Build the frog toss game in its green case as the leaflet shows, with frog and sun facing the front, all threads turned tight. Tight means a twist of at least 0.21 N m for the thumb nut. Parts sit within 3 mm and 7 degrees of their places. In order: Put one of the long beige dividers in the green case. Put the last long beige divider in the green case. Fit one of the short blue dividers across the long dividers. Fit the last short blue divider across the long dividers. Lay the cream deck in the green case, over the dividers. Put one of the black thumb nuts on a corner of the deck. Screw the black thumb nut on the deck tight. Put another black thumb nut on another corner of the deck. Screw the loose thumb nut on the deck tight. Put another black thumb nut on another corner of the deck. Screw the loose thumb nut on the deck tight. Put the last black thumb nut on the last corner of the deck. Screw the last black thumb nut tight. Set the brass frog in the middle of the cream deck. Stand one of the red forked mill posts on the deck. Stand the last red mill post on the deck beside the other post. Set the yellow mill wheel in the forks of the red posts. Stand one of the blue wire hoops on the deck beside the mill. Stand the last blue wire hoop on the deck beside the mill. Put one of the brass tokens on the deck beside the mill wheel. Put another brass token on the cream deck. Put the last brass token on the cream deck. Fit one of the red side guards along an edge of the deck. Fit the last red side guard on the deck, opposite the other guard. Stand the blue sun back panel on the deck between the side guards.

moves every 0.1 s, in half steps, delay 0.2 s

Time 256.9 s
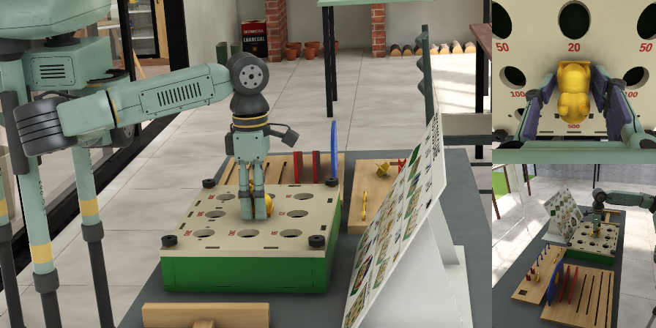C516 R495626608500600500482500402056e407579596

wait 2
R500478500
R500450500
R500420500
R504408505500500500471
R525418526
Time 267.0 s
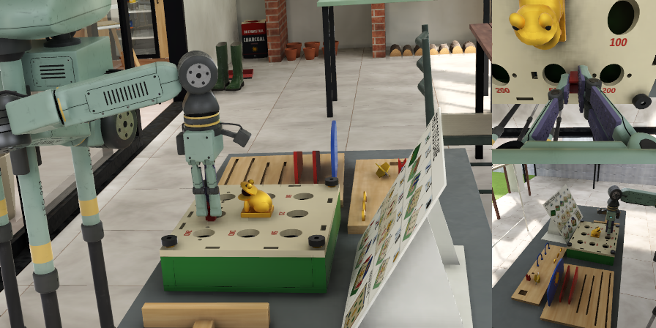C516 R474623603500600500481500402011e385578601

hold
hold
R500506500500500500513
hold
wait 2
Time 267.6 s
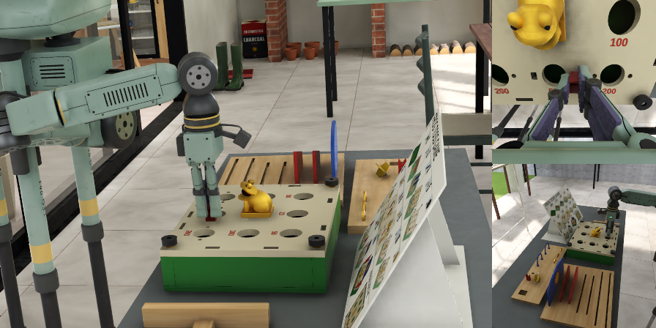C516 R474623603500600500481500402012e385579601

hold
hold
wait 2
R500478500
R501452502500500500503
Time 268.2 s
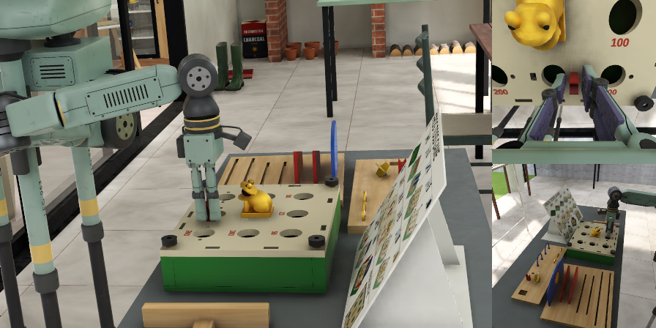C516 R474624603500600500481500402024e385579601

R508424507
R518414516
R542430538
R567460560
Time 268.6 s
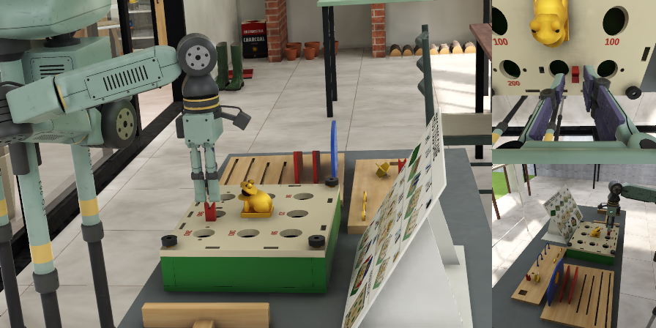C516 R475612604500600500481500402027e386574602

R581488571
R583502574500498500500
R583510574
R583514574
